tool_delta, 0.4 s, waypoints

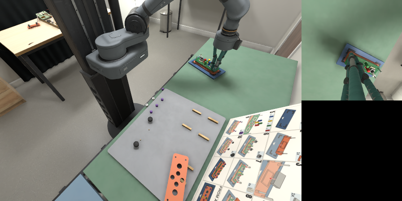R 346 518 643, 0 100 0, -96 0 -29, 11. Base. Camera 572, -4 78 62, 100 5 0

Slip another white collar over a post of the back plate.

R500500506500500501495 B500501500
